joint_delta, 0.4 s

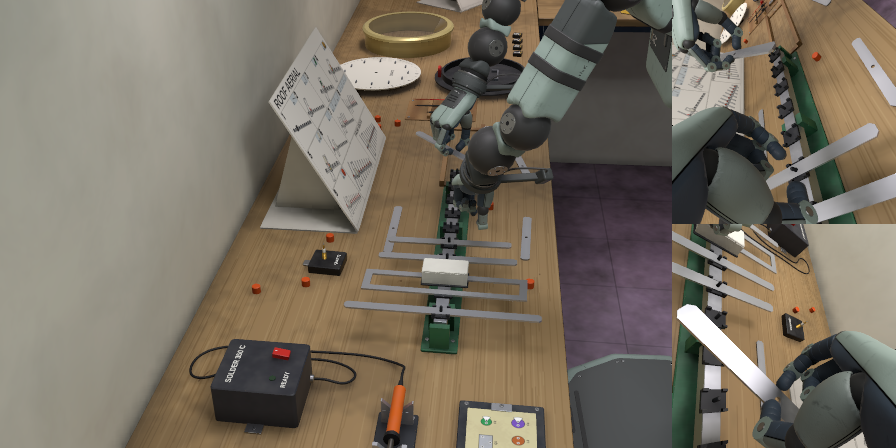R joints 130 -12 27 104 0 8 -23, 482 61 943, 0 -1 -100, 70 71 -1, 6, tips 15 25 92, 16 49 91, 5 38 52, -8 36 47. L joints 131 29 -14 106 -32 -26 -91, 441 268 921, 0 0 -100, -28 96 0, 14, tips 14 -21 90, 14 -58 92, 5 -37 62, -9 -34 55. Torso joints 766. Base. Camera 488 1486 1638, 13 -85 -51, -99 -12 -5

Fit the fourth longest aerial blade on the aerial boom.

R499499500498500499500494t501506498i501495497m500500500r500500500 L499501500498500499500501t500500501i500500500m500500500r500500500 B540422639
